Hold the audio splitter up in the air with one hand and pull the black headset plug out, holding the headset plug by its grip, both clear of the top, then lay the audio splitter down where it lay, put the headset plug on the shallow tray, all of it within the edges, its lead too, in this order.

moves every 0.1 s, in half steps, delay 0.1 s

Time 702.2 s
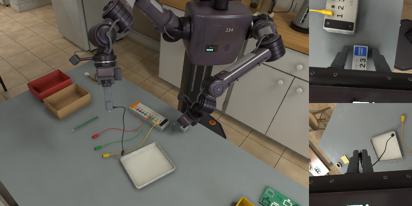C541 R471627388508587451486550586006e482574501 L534703445460586530561500580052e621615470

hold
hold
hold
hold
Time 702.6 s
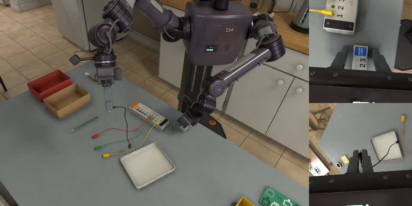C541 R471627388508587451486550586006e482574501 L534703445460586530561500580052e621615470

hold
hold
hold
hold
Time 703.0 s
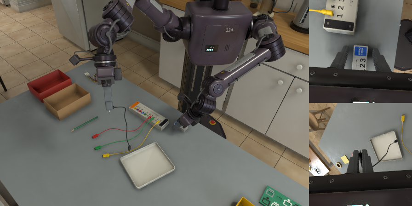C541 R471627388508587451486550586006e482574501 L534703445460586530561500580052e621615470

hold
hold
hold
hold
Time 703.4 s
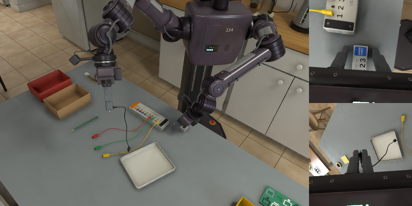C541 R471627388508587451486550586006e482574501 L534703445460586530561500580052e621615470

hold
hold
hold
hold
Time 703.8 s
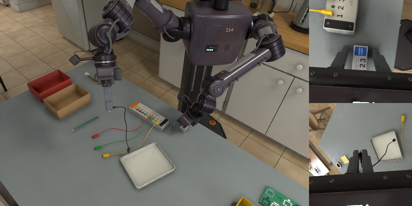C541 R471627388508587451486550586006e482574501 L534703445460586530561500580052e621615470

hold
hold
hold
hold
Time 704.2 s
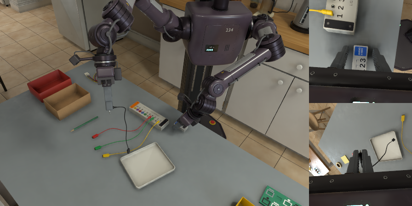C541 R471627388508587451486550586006e482574501 L534703445460586530561500580052e621615470

hold
hold
hold
hold
